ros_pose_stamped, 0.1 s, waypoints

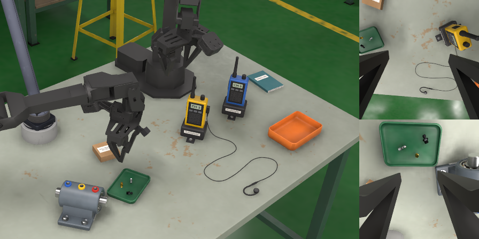R 320 5 117, -2 -6 -100, 38 -92 5, 40. L 301 217 268, -7 -1 -100, 6 100 -1, 66. Camera 1100 -830 1078, -48 65 -59, 76 64 9
right_pose: {position: {x: 0.3197, y: 0.0054, z: 0.1173}, orientation: {x: 0.981, y: 0.194, z: -0.016, w: 0.027}}
right_gripper: {position: 0.0399}
left_pose: {position: {x: 0.3009, y: 0.2172, z: 0.2682}, orientation: {x: -0.031, y: -0.999, z: 0.006, w: 0.033}}
left_gripper: {position: 0.0660}

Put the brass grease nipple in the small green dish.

finished: true
